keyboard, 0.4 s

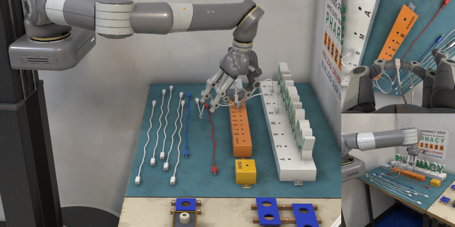R 179 722 1574, -9 99 9, -91 -5 -41, 6, tips 0 -17 157, 30 95 176, 0 12 159, -30 98 175. Base. Camera 1660, -1 44 90, 100 3 0

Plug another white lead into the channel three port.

> d8 f11 w81 i6 q2 j2 x6
